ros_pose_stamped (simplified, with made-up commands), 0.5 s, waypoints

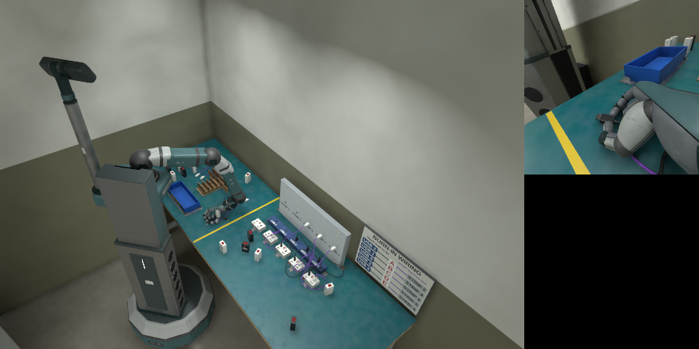R 163 -263 3, -73 22 -64, 29 96 0, 4, tips 18 33 107, 18 59 109, 6 44 66. Base. Camera -1210 -834 1617, 75 14 -65, 20 -98 1
pose: {position: {x: 0.1628, y: -0.2630, z: 0.0032}, orientation: {x: -0.131, y: -0.897, z: -0.061, w: 0.419}}
gripper: {position: 0.0039}
thumb: {thumb_x: 0.0183, thumb_y: 0.0326, thumb_z: 0.1066}
index: {index_x: 0.0181, index_y: 0.0590, index_z: 0.1086}
middle: {middle_x: 0.0060, middle_y: 0.0439, middle_z: 0.0657}
base: {forward: 0.0000, left: 0.0000, turn_left: 0.000}

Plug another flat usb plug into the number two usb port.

pose: {position: {x: 0.1631, y: -0.2636, z: 0.0263}, orientation: {x: -0.135, y: -0.896, z: -0.064, w: 0.417}}
gripper: {position: 0.0000}
thumb: {thumb_x: 0.0191, thumb_y: 0.0466, thumb_z: 0.0997}
index: {index_x: 0.0210, index_y: 0.0439, index_z: 0.1006}
middle: {middle_x: 0.0060, middle_y: 0.0444, middle_z: 0.0636}
base: {forward: -0.0002, left: 0.0000, turn_left: 0.000}
